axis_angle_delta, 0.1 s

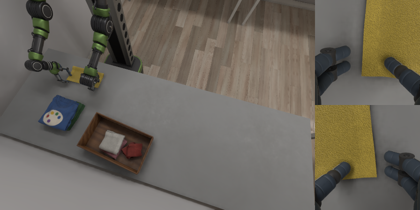R 512 -110 812, 5 35 -94, 100 0 5, 46, tips 0 -32 146, 12 31 146, -12 31 147. L 513 116 812, 5 -34 -94, -100 0 -6, 46, tips 0 32 145, 12 -31 147, -12 -31 147. Base. Camera 887 732 1835, -33 -9 -94, -28 96 1

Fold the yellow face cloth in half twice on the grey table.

right position: 0.0 0.0 0.2; rotation: -0.32 -0.95 -0.01 0.7; gripper: 4.8; thumb: 0.0 -0.3 0.0; index: 0.0 0.4 0.0; middle: 0.0 0.3 0.0
left position: 0.0 0.0 0.2; rotation: 0.02 -1.00 0.00 0.6; gripper: 4.8; thumb: 0.0 0.3 0.0; index: 0.0 -0.4 0.0; middle: 0.0 -0.4 0.0
base: 0.0 0.0 0.0
